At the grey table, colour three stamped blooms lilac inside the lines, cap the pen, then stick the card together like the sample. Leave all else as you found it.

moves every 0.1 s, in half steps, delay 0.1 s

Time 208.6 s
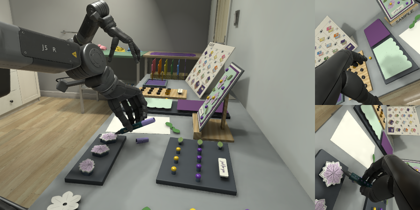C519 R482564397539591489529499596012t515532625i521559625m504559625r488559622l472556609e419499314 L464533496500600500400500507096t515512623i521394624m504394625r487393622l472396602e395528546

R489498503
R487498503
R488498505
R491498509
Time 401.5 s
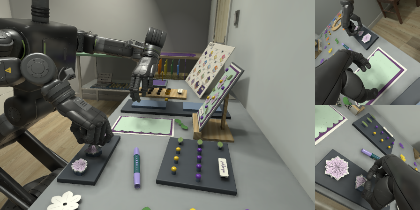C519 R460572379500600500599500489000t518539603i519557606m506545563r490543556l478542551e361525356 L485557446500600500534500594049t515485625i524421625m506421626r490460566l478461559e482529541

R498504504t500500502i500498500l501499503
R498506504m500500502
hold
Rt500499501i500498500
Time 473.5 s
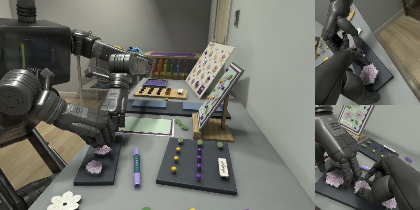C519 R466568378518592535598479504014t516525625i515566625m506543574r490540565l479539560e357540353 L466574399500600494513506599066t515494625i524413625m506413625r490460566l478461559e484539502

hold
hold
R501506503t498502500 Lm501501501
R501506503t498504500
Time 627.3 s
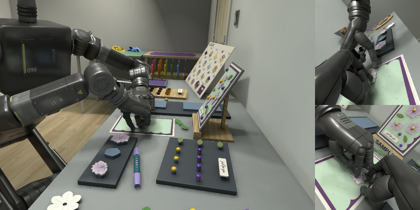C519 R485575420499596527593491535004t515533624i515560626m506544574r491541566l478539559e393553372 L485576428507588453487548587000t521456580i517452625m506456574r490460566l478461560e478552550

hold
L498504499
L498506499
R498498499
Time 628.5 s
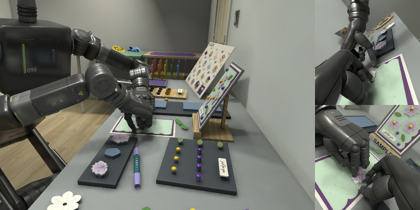C519 R486575417499596527593491535004t515533624i516560625m506544574r491541566l478539559e393552372 L486576428507588452488548587000t521456580i517449625m506456574r490460566l478461560e478553550

Ri499500500 Li500504499
Ri499501500 Li501505499
hold
R498498499 Li501506498
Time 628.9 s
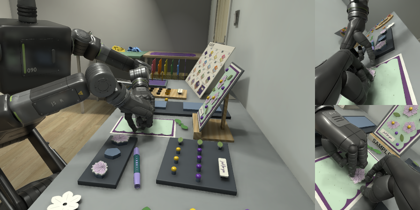C519 R487575416499596527593491535004t515533624i516560625m506544574r491541566l478539559e393552372 L486576428507588452488548587000t521456580i517450625m506456574r490460566l478461560e478553550

Ri499501500
Ri500501500 L497500501
L496496503
L497492501
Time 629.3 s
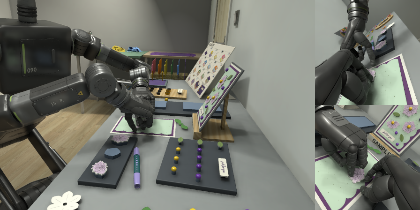C519 R487575416499596527593491535004t515533624i516561625m506544574r491541566l478539559e393552372 L486576428507588453487548587000t521456580i517454624m506456574r490460566l478461560e478552550

L499486497
L504486493
L509488491i500499500
L510496489i500498501
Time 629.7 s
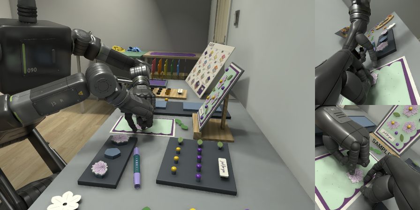C519 R487575416499596527593491535004t515533624i516561625m506544574r491541566l478539559e393552372 L487574427507588453487548587000t521456580i518455624m506456574r490460566l478461560e479552548

L509500491
L505506496
L501508498i499498501
L498510499
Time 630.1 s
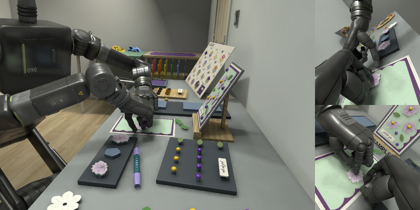C519 R487575416499596527593491535004t515533624i516561625m506544574r491541566l478539559e393552372 L488575426507588453487547587000t521456580i518453624m506456574r490460566l478461560e479552547

L498508499
L497506501
R498496499 L497508501i500501500
R499494502
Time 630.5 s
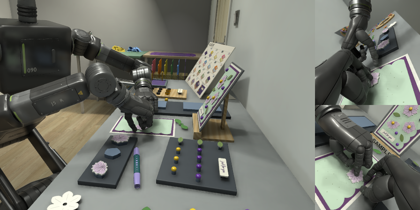C519 R487575416499596527593491535004t515533624i516561625m506544574r491541566l478539559e393552372 L488576426507588452487548587000t521456580i517452625m506456574r490460566l478461560e479552547

R499492502 L498508499i500501500
R497490501
R497488501
R497488501
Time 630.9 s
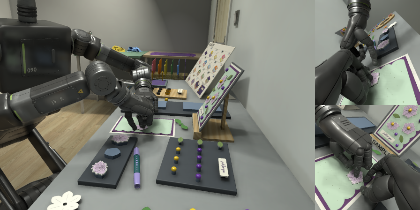C519 R487573417499596527593491535004t515533624i516561625m506544574r491541566l478539559e394551372 L488576426507588452487548587000t521456580i517452625m506456574r490460566l478461560e479552547

R497490501
hold
R497496501
Ri500501501
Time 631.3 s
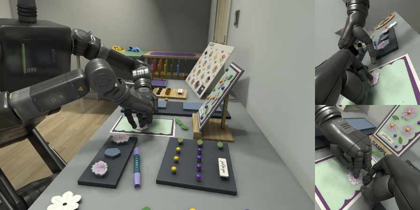C519 R486572417499596527593491535005t515533624i516562626m506544574r491541566l478539559e394551372 L488576426507588452487548587000t521456580i517452625m506456574r490460566l478461560e479552547

hold
Lm501500500
R498496499i500499500
R498494499 L498504499
R496488495 L497500501
R494480490500502500500i500499499 L498490504
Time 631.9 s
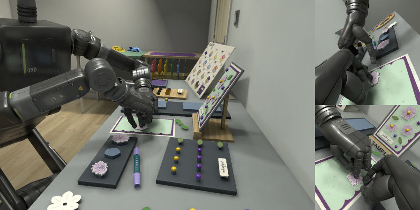C519 R486571416499596527593491535004t515533624i516561626m506544574r491541566l478539559e394551372 L488576426507588453487548587000t521456580i517452625m507456574r490460566l478461560e479552547

R490470484497506501500 L499478511
R484458474492514503500i500501500 L501464523
R480450469487520504500 L503458538
R475450465484524505500 L506452550
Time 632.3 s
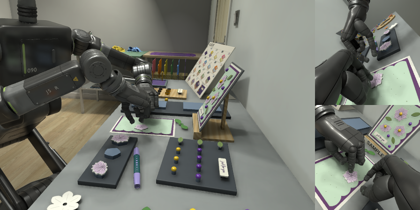C519 R483562411499598521597495525004t515533624i516561626m506544574r491541566l478539559e392546368 L489569431507588453487548587000t521456580i517452624m507456574r490460566l478461560e479548552

R478456468486522506500 L505452555
R482466473488516505500 L506456553
R489478483494510503500 L506464546
L503474533
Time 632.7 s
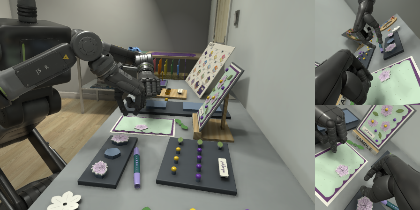C519 R481557406498599514599499515004t515533624i516561626m506544574r491541566l478539559e392540366 L490562441507588453487548587000t521456580i517452624m507456574r490460566l478461560e478541562

L502482519
L498490508
R497498501498500499500
hold
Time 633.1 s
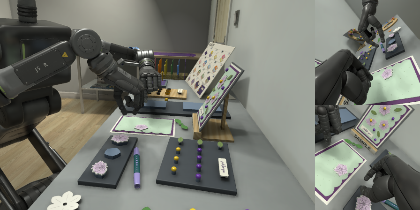C519 R481557406498599514599500514004t515533624i516561626m506544574r491541566l478539559e392540366 L491560443507588453487548587000t521456580i517452624m507456574r490460566l478461560e477539564

hold
hold
R498498499t500498501i500504501m500500502
Rt500487503i500517503m499499514 L498498499
Rt500471502i503531501m498515536
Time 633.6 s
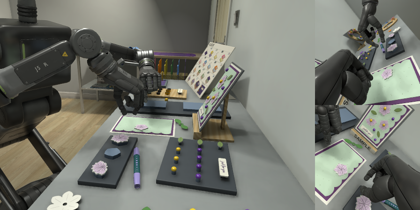C519 R481557406499599514599499514010t514530625i516567627m506543578r491541566l478539559e392540366 L491560443507588453487548587000t521456580i517452624m507456574r490460566l478461560e477539564

Rt501464499i506532499m498544547
Rt501466496i507528496m499557536
Ri506518496m502548516
Rm502526502
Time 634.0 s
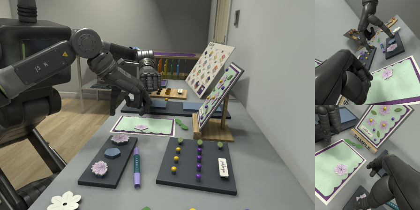C519 R481557406499599514599499514094t515491624i523603625m505596626r491541566l478539559e392540365 L491560443507588453487548587000t521456580i517452624m507456574r490460566l478461560e477539564

Ri501503499m502511499
hold
Rt500507502i500495502m500499500
R491498495500502500500t500512501i500488501m500492500 L498498499503500499500
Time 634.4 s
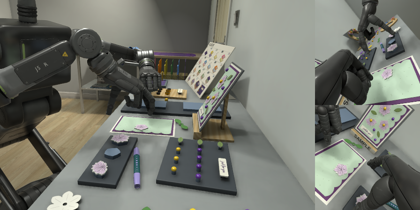C519 R481557406499599514599499514096t515488623i524606624m506606625r491541566l478539559e392540365 L491560443507588453487548587000t521456580i517452624m507456574r490460566l478461560e477539564

R486498488500504500500t500516501i500485501m500488500 L498496499504500500500
R473500475497510501500t499512500i500489500m500488500 L496494498511500501500
R460500464497514501500t499511500i500490500m500488500 L497494496514500503500
R444500451496518500500t500506500i500490500m500488500 L497492496521500504500
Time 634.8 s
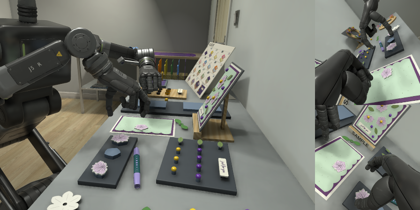C519 R476557401499599512600500508071t515505624i524590626m506592625r491541566l478539559e387541363 L491559443506591459487542590000t521456580i517452624m507456574r490460566l478461560e478538562

R433502438494524499500t500506500i500496500m500494500 L497490496525500504500
R425502432493526501500t500504500i500496500m500495500e420494463 L498490495529500504500
R422502428493528501500t500504500m500498500 L498490495530500502500
R420500425493530501500t500499500i500499500m500499500 L498490495532500503500
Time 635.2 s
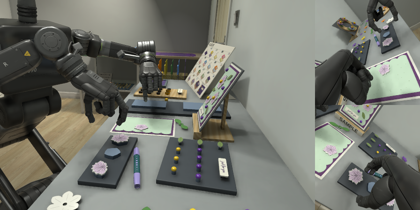C519 R460558386501600507599499488056t515512624i524582626m506584625r491541566l478539559e371540356 L491558443503598479486521597000t521456580i517452624m507456574r490460566l478461560e483535553

R419502426495530502500t500504500i500498500m500498500 L497490496529500504500
R420502429494528503500t501512499i500494499m500493499r499500498l501500498 L499492497525500504500e518474457
R425502432492526503500t500502500i500499500m500499500r499500500l501500500 L499492497521500502500
R437500443494522503500t500497500 L498494499515500501500
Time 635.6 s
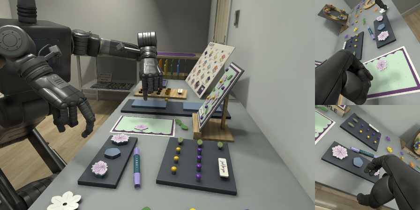C519 R446559373501600503596500470045t516519624i524579625m506579625r490541565l479539558e353538352 L491557443501600495486505599000t521456580i517452624m507456574r490460566l478461560e487530545

R450500454496518503500r500500501 L500496500509500500500
R463500467497514501500m500501500 L500498500504500500500
R476500481497508501500
R487498491497504501500 L499498502
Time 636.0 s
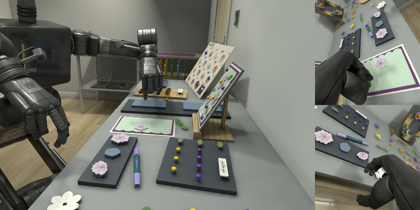C519 R438559365501600500592500461054t515512624i524581626m506582625r490540566l479539559e344536351 L491557443500600500486500599000t521456580i517452624m507456574r490460566l478461560e487529542

hold
hold
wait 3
R501498503 L500498504
hold
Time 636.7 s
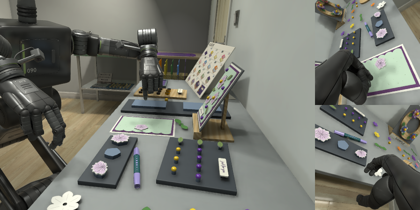C519 R437559364500600500592500460055t515512624i524581626m506582625r490540566l479539559e343536351 L491557443500600500486500599000t521456580i517452624m507456574r490460566l478461560e487529542

hold
hold
B500501503
B501503514
B502507532
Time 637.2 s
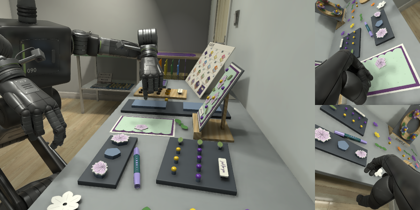C519 R438559365500600500592500461055t515512624i524581626m506582625r490540566l479539559e346536351 L491557444501600500485500599000t521456580i517452624m507456574r490460566l478461560e487529545

B503511548
B503513558
B504514562
B504513558
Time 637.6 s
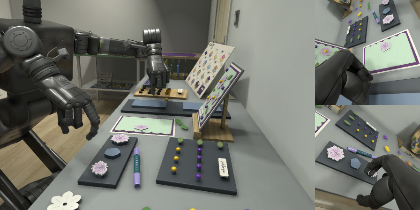C519 R460559381500600500597500475055t515512624i524581626m506582625r490540566l479539559e373536354 L500557467500600500470500595000t521456580i517452624m507456574r490460566l478461560e479529568

B503510546
L496498498500500500500 B501507531
B500503513
hold
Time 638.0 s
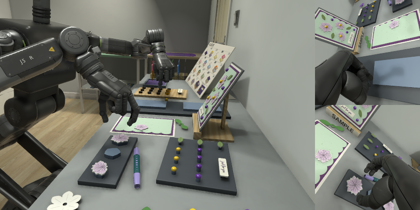C519 R475559397500600500599500487055t515512624i524581626m506582625r490540566l479539559e388536357 L504557487500600499459501591000t521456580i517452624m507456574r490460566l478461560e473529582

hold
hold
hold
hold
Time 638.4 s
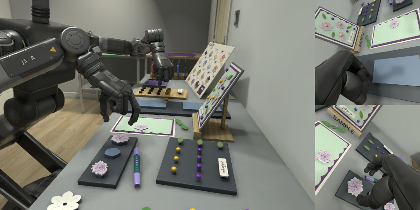C519 R474559396500600500599500487055t515512624i524581626m506582625r490540566l479539559e388536357 L504557486500600500459500591000t521456580i517452624m507456574r490460566l478461560e473529581

hold
L497496501
hold
hold
hold
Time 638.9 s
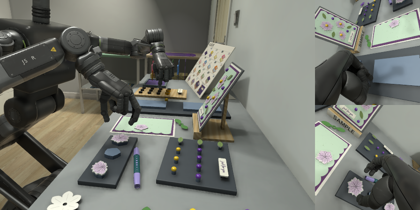C519 R474559396500600500599500487055t515512624i524581626m506582625r490540566l479539559e388536357 L504557486500600500459500591000t521456580i517452624m507456574r490460566l478461560e473529581

R499504502
R499514502
R500528500
R500538500
R500542500
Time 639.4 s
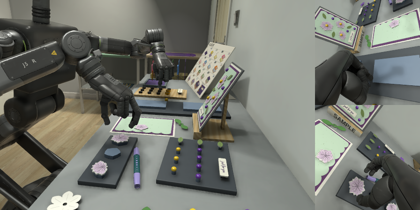C519 R475563396500600500599500487055t515512624i524581626m506582625r490540566l479539559e386538357 L504557486500600500459500591000t521456580i517452624m507456574r490460566l478461560e473529581

R498540499
R498532499
R500524500
R499514502
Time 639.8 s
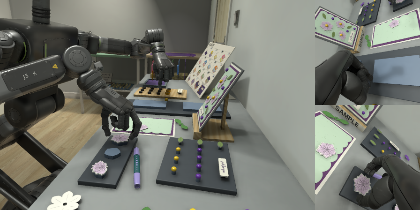C519 R475571396500600500599500487055t515512624i524581626m506582625r490540566l479539559e385540358 L504557486500600500459500591000t521456580i517452624m507456574r490460566l478461560e473529581

R499506502
hold
hold
Rt500503500i500497500m500497500
Rt500506500i500495500m500495500
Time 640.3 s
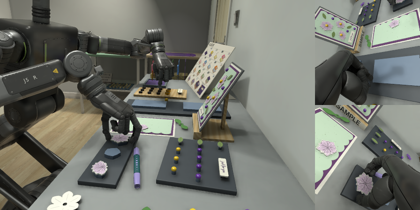C519 R475573396500600500599500487054t515512624i524581626m506582625r490540566l479539559e384541358 L504557486500600500459500591000t521456580i517452624m507456574r490460566l478461560e473529581

hold
Rt500501500i500499500m500499500
Rt500503500i500499500m500499500r500500499l500500499
Rr500500497l500500498
Rt500505500i500498500m500498500
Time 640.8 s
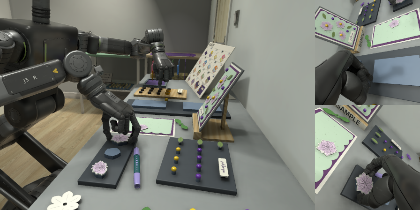C519 R475573396500600500599500487047t515516625i524577626m506578625r490540565l479539559e384541358 L504557486500600500459500591000t521456580i517452624m507456574r490460566l478461560e473529581

Ri500497500m500498500r500500497l500500497
Rt500505499r500501497
Rm500498499
hold
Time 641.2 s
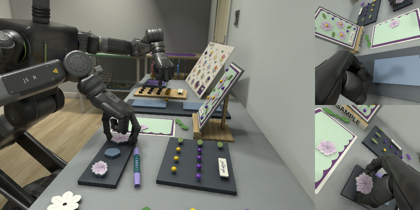C519 R475573396500600500599500487045t515516624i524576626m506577625r490541561l478540556e384541358 L504557486500600500459500591000t521456580i517452624m507456574r490460566l478461560e473529581

hold
Ri500498499m500499500
hold
hold
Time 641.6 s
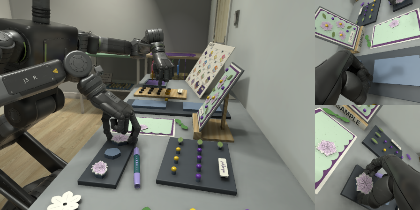C519 R475573396500600500599500487045t515516624i524576625m506577625r490541561l478540556e384541358 L504557486500600500459500591000t521456580i517452624m507456574r490460566l478461560e473529581

hold
R499496502
R499494502
R499492502
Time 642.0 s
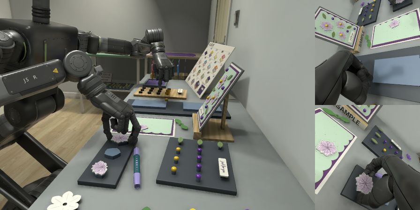C519 R475572396500600500599500487045t515516624i524576625m506577625r490541561l478540556e385540358 L504557486500600500459500591000t521456580i517452624m507456574r490460566l478461560e473529581

R497488501
R497484501
R499478502
R499476502
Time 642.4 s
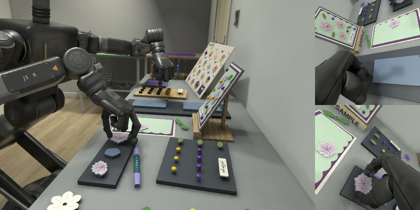C519 R475570396500600500599500487043t515518624i524575625m506576625r490541561l478540556e385540358 L504557486500600500459500591000t521456580i517452624m507456574r490460566l478461560e473529581

R499482502t500504500i500498500m500498500
Rt500499501i500501501m500500501r500499505l500500504
hold
Ri500501500
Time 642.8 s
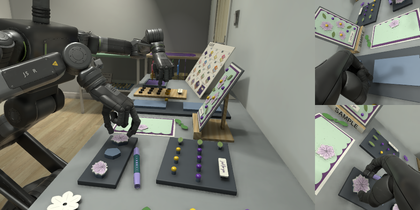C519 R475568396500600500599500487041t515520624i524575626m506575626r490540565l478539558e386539358 L504557486500600500459500591000t521456580i517452624m507456574r490460566l478461560e473529581

Rt500499500
R497496501500498500500t500495500i500505500m500504500
R498496499500492500500t500491500i500509500m500508500
R498496499500478500500
R500498500500464500500
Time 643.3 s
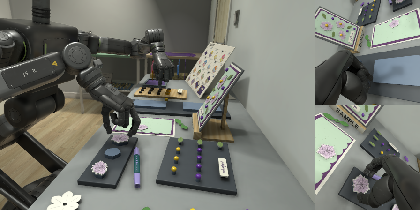C519 R475568396500600500600500491053t515513625i524581626m506581626r490540566l478539559e385539357 L504557486500600500459500591000t521456580i517452624m507456574r490460566l478461560e473529581

R498498499500452500500
R498496499500444500500
R497494501500440500500
R499494502500438500500
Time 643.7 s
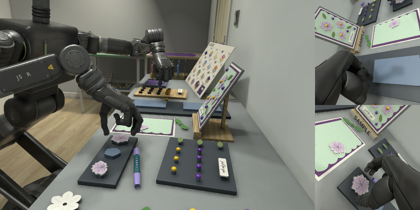C519 R475568395500600500597500526058t515510625i524584625m506583626r490540566l478539559e383538357 L504557486500600500459500591000t521456580i517452624m507456574r490460566l478461560e473529581

R500496500500436500500
R498496499500436500500
R498494499500438500500
R497494501500438500500
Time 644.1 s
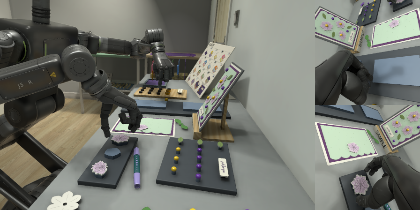C519 R475567395500600500576500565058t515510625i524584625m506583626r490540566l478539559e387539358 L504557486500600500459500591000t521456580i517452624m507456574r490460566l478461560e473529581

R497496501500436500500
R498496499500436500500
R500496500498440499500e548500516
R499496502498446499500
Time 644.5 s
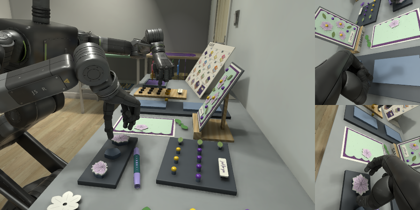C519 R475567395500600500541500591058t515510625i524584625m506583626r490540566l478539559e396540361 L504557486500600500459500591000t521456580i517452624m507456574r490460566l478461560e473529581

R497496501500456500500
R497496501500470500500
R497498501500484500500
R499496502
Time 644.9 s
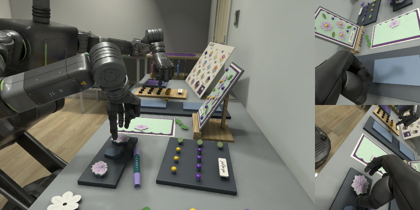C519 R475566395500600500515500599058t515510625i524584625m506583626r490540566l478539559e402540363 L504557486500600500459500591000t521456580i517452624m507456574r490460566l478461560e473529581

hold
hold
hold
R500506500
R498512499
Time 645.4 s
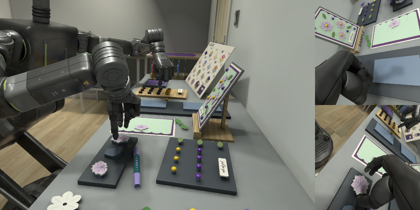C519 R475566395500600500513500599058t515510625i524584625m506583626r490540566l478539559e402540363 L504557486500600500459500591000t521456580i517452624m507456574r490460566l478461560e473529581

R498522499
R498526499
R499526502
R499520502
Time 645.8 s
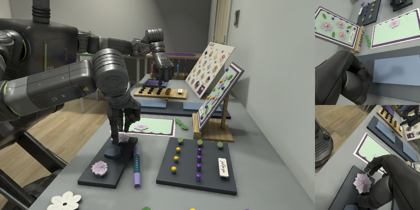C519 R475571394500600500514500599058t515510625i524584625m506583626r490540566l478539559e401542363 L504557486500600500459500591000t521456580i517452624m507456574r490460566l478461560e473529581

R499514502
hold
R497502501
R497502501m500501500
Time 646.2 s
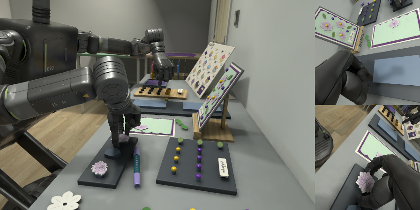C519 R475573395500600500514500599058t515510625i524584625m506583625r490540566l478539559e401542363 L504557486500600500459501591000t521456580i517452624m507456574r490460566l478461560e473529581

Rt500506500i500495500m500495500
hold
Rt500505500i500495500
Rt500504500i500497500m500495500
Rt500504500i500501500
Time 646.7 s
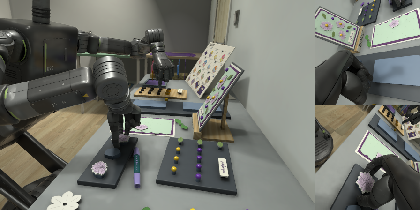C519 R475573395500600500514500599053t515512625i524580625m506579625r490540566l478539559e401542363 L504557486500600500459500591000t521456580i517452624m507456574r490460566l478461560e473529581

Ri500501500m500497500
Rt500501500i500499500m500499500
Rt500507499i500495500m500497499r500500499l501500499
Rt501514498i499492499m500493498r500500497l501500497
Rt501519497i499491499m500492498
Rt501515498i499491499r500500497
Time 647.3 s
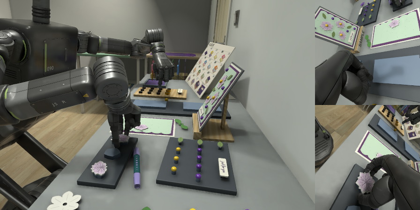C519 R475574395500600500514500599046t515516624i524578625m506577624r490540563l479540557e401542363 L504557486500600500459500591000t521456580i517452624m507456574r490460566l478461560e473529581

R497502501t501515498i499490499m500493499r500500497l501500498
Rt501512498i499491499l501501498
Rt501510499i499493500m500495500r500500497l500500498
Rt501508499i500495499m500496499r500500497l500500498
